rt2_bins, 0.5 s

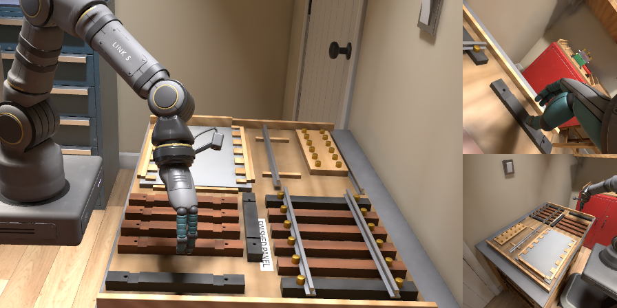R 392 -323 104, 0 0 -100, 15 -99 0, 31, tips 12 17 104, 18 61 105, 3 61 105. Base. Camera 406 -1036 578, 6 91 -41, 100 -4 6

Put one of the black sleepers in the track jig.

0 125 123 111 129 129 112 156 128 128 128 128 128 128 128 128 128 128 128 128
